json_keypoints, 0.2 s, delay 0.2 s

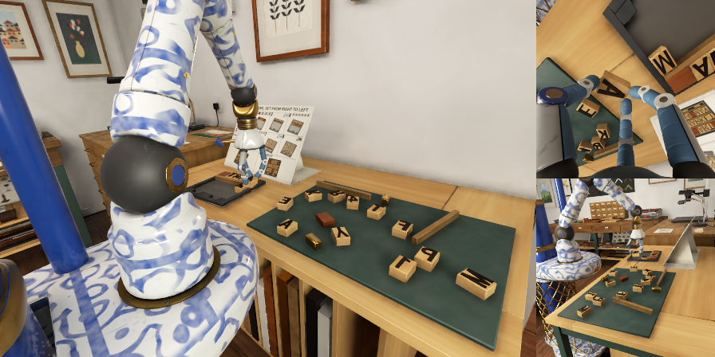R 430 237 90, 0 0 -100, 90 44 0, 35, tips 0 -49 147, 12 8 148, -11 8 148. Base. Camera -40 -371 372, 62 70 -36, 73 -68 -7
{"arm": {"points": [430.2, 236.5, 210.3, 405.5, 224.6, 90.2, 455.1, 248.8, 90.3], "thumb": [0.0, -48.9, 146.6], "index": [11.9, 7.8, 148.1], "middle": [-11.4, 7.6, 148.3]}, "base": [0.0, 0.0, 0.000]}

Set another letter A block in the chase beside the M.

{"arm": {"points": [449.7, 334.2, 196.1, 429.9, 331.3, 76.0, 469.6, 339.3, 76.1], "thumb": [0.0, -42.1, 146.0], "index": [11.8, 4.0, 147.5], "middle": [-10.6, 2.9, 147.0]}, "base": [0.1, -0.1, 0.000]}
